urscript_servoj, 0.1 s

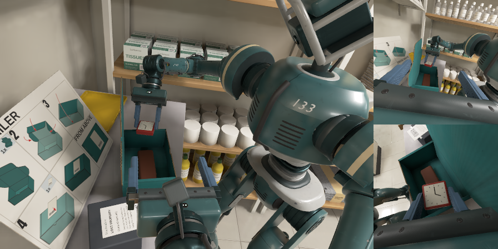R joints -6 69 12 128 -83 72 -26, 373 -262 125, 29 57 -76, 86 -51 -5, 55. L joints 48 25 -19 90 -57 88 -54, 449 73 291, -29 -95 -7, -96 29 -4, 110. Torso joints 414. Base. Camera 589 329 590, -43 -69 -58, -89 44 13
servoj([-0.1070, 1.2104, 0.2106, 2.2325, -1.4548, 1.2495, -0.4563]) # right
rq_move(128) # right
servoj([0.8458, 0.4277, -0.3347, 1.5623, -0.9877, 1.5434, -0.9469]) # left
rq_move(0) # left
set_torso([0.414])
set_base([0.000, 0.000, 0.0000])

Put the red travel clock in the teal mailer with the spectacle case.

servoj([0.1889, 1.1499, -0.1074, 2.2074, -1.4917, 1.2590, -0.5077]) # right
rq_move(151) # right
servoj([0.8439, 0.4276, -0.3346, 1.5615, -0.9878, 1.5440, -0.9492]) # left
set_torso([0.415])
set_base([0.000, 0.000, -0.0001])
